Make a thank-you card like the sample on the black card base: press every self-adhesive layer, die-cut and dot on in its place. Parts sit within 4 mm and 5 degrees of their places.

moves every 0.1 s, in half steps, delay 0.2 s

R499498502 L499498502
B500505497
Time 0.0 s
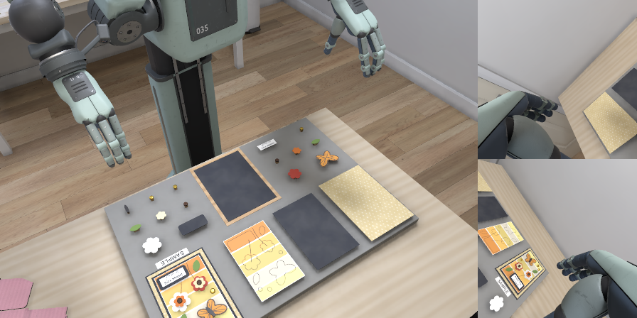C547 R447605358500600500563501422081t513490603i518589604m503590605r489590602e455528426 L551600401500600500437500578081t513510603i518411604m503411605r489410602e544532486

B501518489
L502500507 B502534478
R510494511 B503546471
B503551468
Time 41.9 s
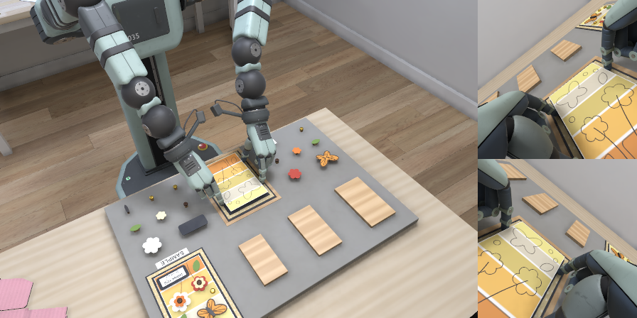C547 R480672383521597515553502415050t512497605i512582606m505537561r492534554e419578436 L506671398478597488447498585049t512503605i513419606m505463561r491466554e511586484

R490496497 L505496505499500502500t500501500m500500501r500500501
R494494500503500497500 L501494504497500503500i500498500
L499494504
L498496501499500502500
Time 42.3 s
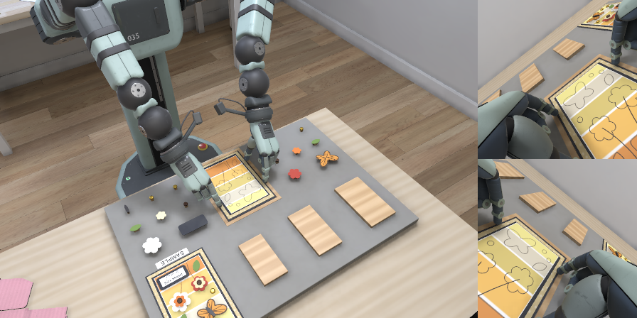C547 R479671382522596516553502415051t513496605i513583606m505536562r492534555e418578435 L507671399477596487447498585050t513503605i513418606m505464562r491466555e512586486

R499498504 L498498501
Li500499500
hold
R499496502501500496500 L498494501497500503500
R501492504504502493500 L494490500496500507500i500499500
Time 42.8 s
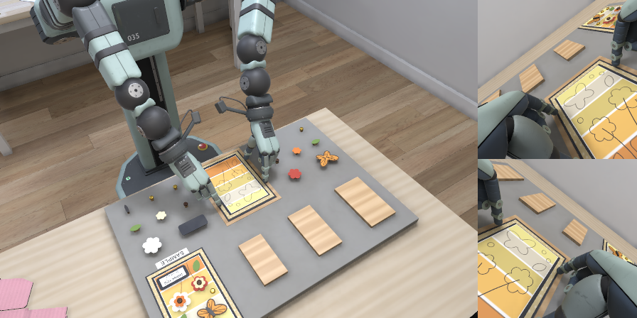C547 R479671383522596516553502415051t513496605i513583606m505536563r492534555e417577435 L507671399476596487447498585051t513504605i513416606m505463562r491466555e513586486

R510492509504502493500 L485492496497500505500
R523496516 L474496489
R521500516 L476500489
hold
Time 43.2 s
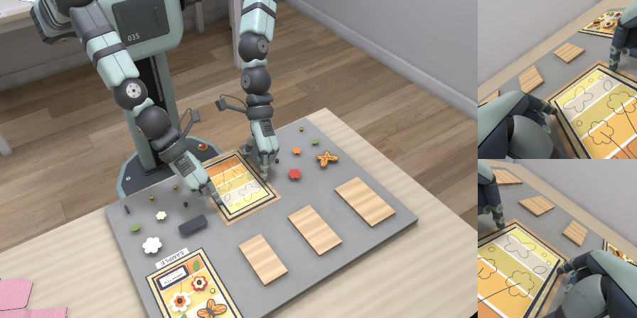C547 R481670384526595518552502415051t513496605i513583606m505536563r492534555e417577435 L505669398473595485447498585052t513504605i513416605m505463562r491466555e513586486

hold
hold
R499506502 L501506498
R501512502500498500500 L501514496
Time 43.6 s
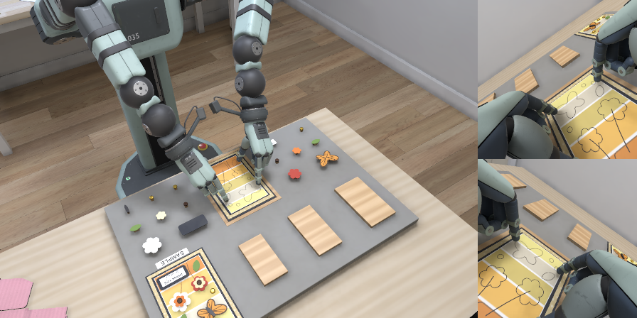C547 R483670385526595518552502415051t513496605i513583606m505536563r492534555e418578435 L503670397473595485447498585052t513504605i513416605m505463562r491466555e512587485

R501512502 L499514498
R500506500 L498508499
Ri500501500 L498504501
hold
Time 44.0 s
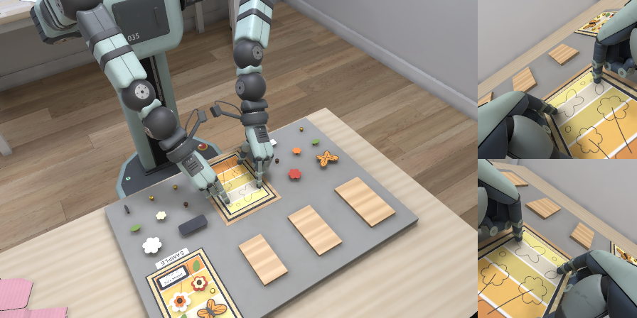C547 R483672385526595518553502415052t513495605i513583606m505536563r492534555e418579435 L503672396473595485447498585052t512504605i513416605m505463562r491466555e511588484

Ri499500499
Rt499500500i499498500 Lm500500499r500500499
Rt499499500i499502499 L499502504
R498494501i499500500 L499494504
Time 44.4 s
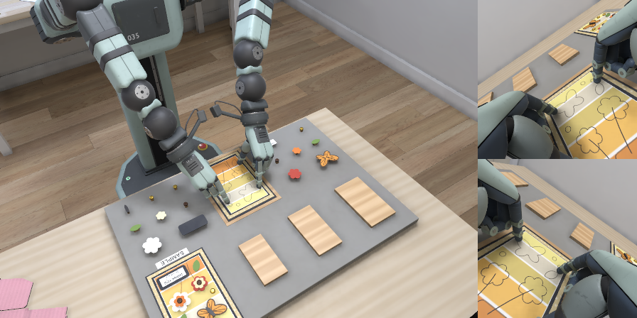C547 R483672385526595518553502415052t513495605i513583605m505536563r492534555e418579434 L503672396473595485447498585052t513504605i513416605m505463562r491466555e511588484

R496484501 L499484504
R488474497i500501500 L509474506
R479468492 L517470513t500502500m500500501r500500501
R476470489 L521470516
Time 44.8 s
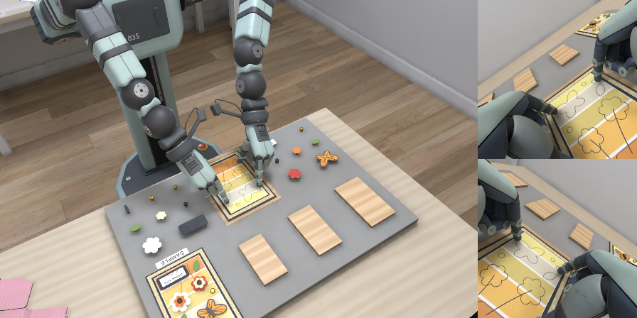C547 R482670385526595518553502415053t512494605i512584605m505536563r492534555e417577435 L504669396473595485448498585052t513504605i513416605m505463561r491466554e512587485

R486482492 L511482511
hold
L500500500
hold
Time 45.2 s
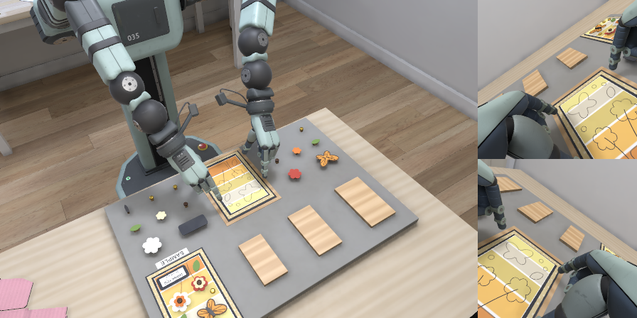C547 R479666383526595518553502415054t512494605i512585605m505536563r492534555e415575435 L507666398473595485448498585054t513506605i513416605m505463562r491466555e513584488

hold
R494492500 L503492505
R490488499 L504488507
L504492507
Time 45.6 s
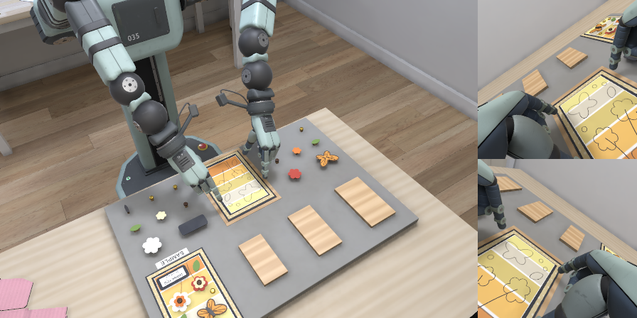C547 R479666383526595518553502415054t512494605i512585605m505536563r492534555e415575435 L507665398473595485448498585054t513506605i513416605m505463562r491466555e513584488

hold
hold
hold
L498498501
R497498503 L497498505 B501500500
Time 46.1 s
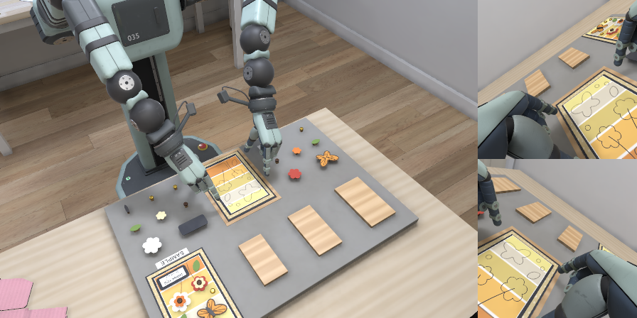C547 R478665383526595518553502415054t512494605i512585605m505536563r492534555e414574435 L508665399473595485447498585054t513506605i513416605m505463562r491466555e514583489

R496498507 L496498507 B503500500
R493498511 L495498511 B505499500
R493500512 L493498512 B507499501
R492500514 L492498514 B508499501
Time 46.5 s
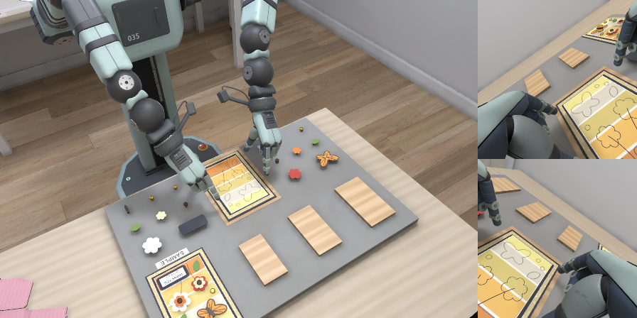C547 R478665383526595518553502415054t512494605i512585605m505536563r492534555e414573434 L508664399473595485447498585054t513506605i513416605m505463562r491466555e515583488

R491498518 L491498518 B510499501
R490498522 L490500522 B511498500
R489498524 L487500524 B512498501
R487500525 L487500524 B513498501
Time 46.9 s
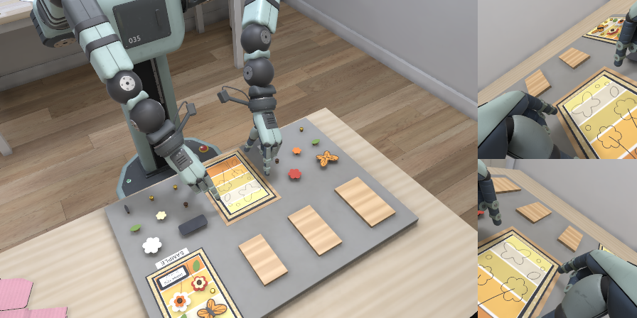C547 R478665383526595518553502415054t512494605i512585605m505536563r492534555e416571432 L508664399473595485447498585054t513506605i513416605m505463562r491466555e517581487

R486498527 L487498525 B514498501
R486498527 L486498527 B515498501
R486498529 L486498529 B516498501
R485498531500502500500 L485498531 B516498501
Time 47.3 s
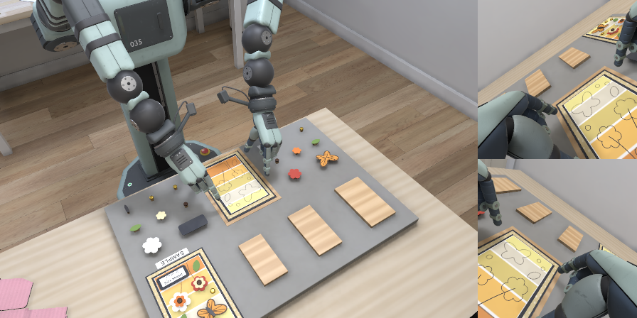C547 R478665383526595518553502415054t512494605i512585605m505536563r492534555e417568430 L508664399473595485447498585054t513506605i513416605m505463562r491466555e521579485

R485498531 L485500531 B516498501
R483498531 L483498531 B517498501
R483498531 L483498531 B517498501
R485500531 L486500529 B517497501
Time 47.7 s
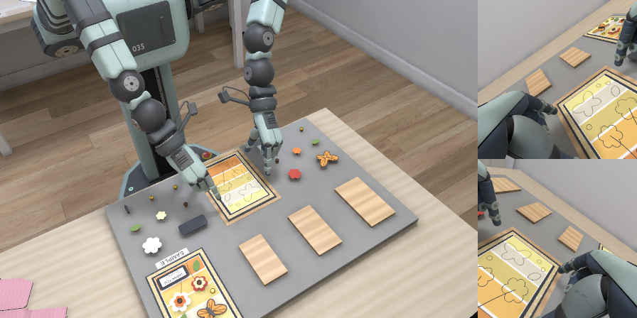C547 R479665383526595518553502415054t512494605i512585605m505536563r492534555e420565426 L508664399473595485447499585054t513506605i513416605m505463562r491466555e525577482

R485500531 L486498529 B516497501
R483498531 L484498529 B516498501
R484498529 L484498529 B515498501
R486498527 L486498527 B515498501
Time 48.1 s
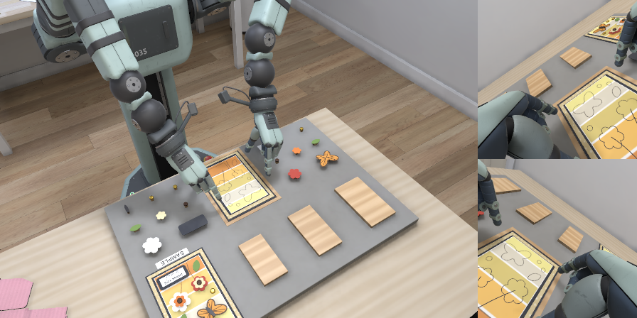C547 R479665382526595518553502415054t512494605i512585605m505536563r492534555e422562423 L508664399473595485447499585054t513506605i513416605m505463562r491466555e528575479

R487500525 L487500525500502500500 B514498501
R487498524 L487500524 B513499501
R490498522501500498500 L490498522 B511498501
R490498520 L490498520 B510498501
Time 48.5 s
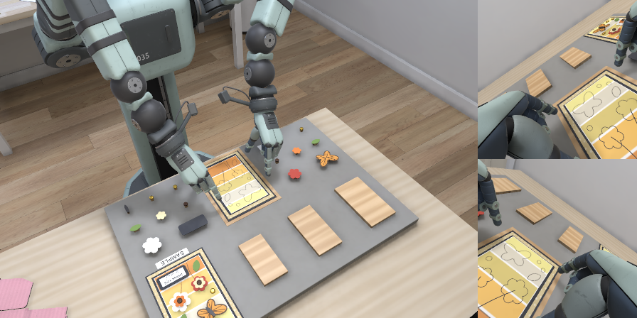C547 R479665382526595518553502415054t512494605i512585605m505536563r492534555e424560420 L508665399473595485447499585054t513506605i513416605m505463562r491466555e531574476

R491498516 L491498516 B509499501
R493498512 L493498512 B507500501
R495500511 L495500511 B506499500
R495500511 L495500509 B504499500
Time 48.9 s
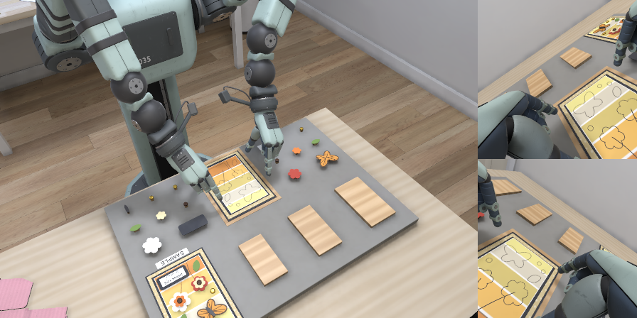C547 R479665382526595518553502415054t512494605i512585605m505536563r492534555e426559418 L509664399473595485447499585054t513506605i513416605m505463562r491466555e533573474

L495498505
hold
hold
hold
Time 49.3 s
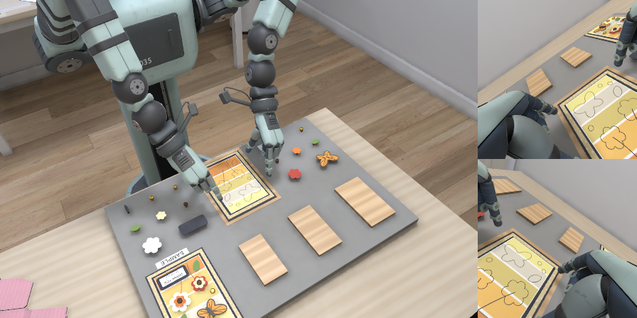C547 R479665382526595518553502415054t512494605i512585605m505536563r492534555e426558418 L508664399473595485447499585054t513506605i513416605m505463562r491466555e533573473

hold
hold
hold
Lt500501499i500498499
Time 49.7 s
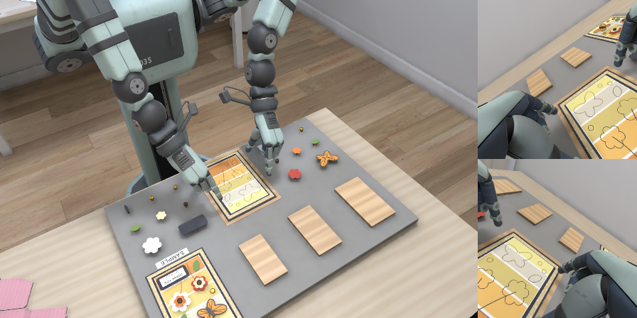C547 R479665382526595518553502415054t512494605i512585605m505536563r492534555e426558418 L508664399473595485447499585054t513506605i513416605m505463562r491466555e533573473

Lt500503499i500496499
Lt500504499
Lt500504499i500495498
hold
hold
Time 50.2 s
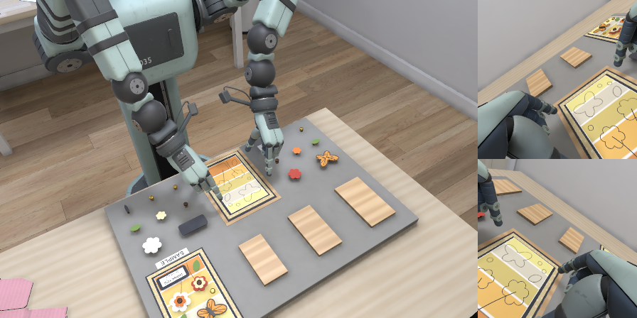C547 R479665382526595518553502415054t512494605i512585605m505536563r492534555e426558417 L508664399473595485447499585058t513509604i513414605m505463562r491466555e533573473

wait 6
Rt500498500i500501500
Rt500497499i500503499
Rt501496499i501504499
hold
hold
hold
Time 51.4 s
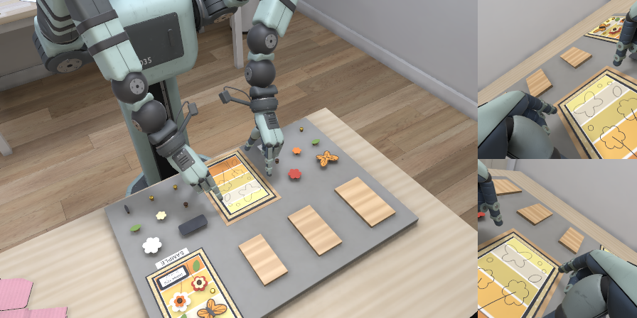C547 R479665382526595518553502415058t513491604i513587604m505536563r492534555e426558417 L508664399473595485447499585059t513510603i513414605m505463562r491466555e533573473

hold
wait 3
R488500491498496501500i500499500 L488498499501506498500t500496501i500501500
R478502475495490505500t499503501i499496501 L476500496499514496500t500492500i500504500
R464506457492482508500t499507501i499493501 L459502489500524492500t500489497i500507496
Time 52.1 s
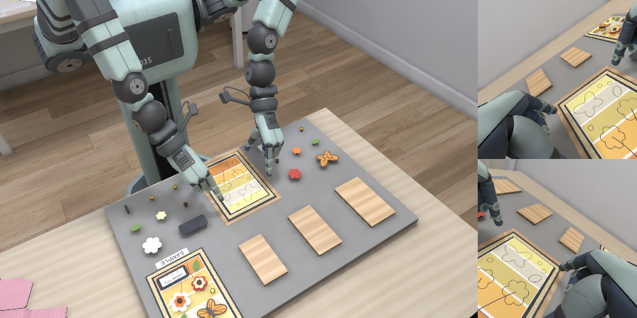C547 R479665382526595518554501416060t513490603i513589604m505536563r492534555e425558417 L508664399473595485448499586058t513510603i513415605m505463562r491466555e533573473

R451508441489476511500t500509498i500491497 L446502486501530490500t500488491i500507491
R444508431486472513500t500511493i500490493 L438502483501534490500t500489488i500507489
R441510428486470513500t500511488i500490489 L436504483499538487500t500489490i500506488
R440510430484468512500t500510488i500491489 L438502483499538487500t500490494i500507493
